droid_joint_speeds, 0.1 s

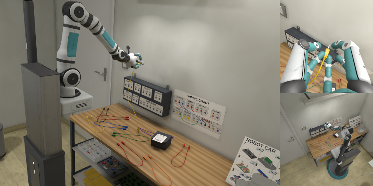R joints -1 1 133 -19 -24 131, 657 42 1313, 92 14 -36, -2 -91 -42, 40, tips 0 -36 146, 35 -11 147, 21 30 146, 1 11 144, -7 -11 146. Torso joints 837. Base. Camera -531 -1158 1688, 67 66 -34, 72 -69 9

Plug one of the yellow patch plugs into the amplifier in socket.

[-0.26, 0.47, 0.07, 0.70, -0.22, -0.54, 0.84, 0.000, 0.000, 0.000, 0.000, 0.000, 0.000, 0.000, 0.000, 0.000, 0.000, 0.000, 0.000, 0.000, 0.000, 0.000, 0.000, 0.000, 0.000, 0.00]
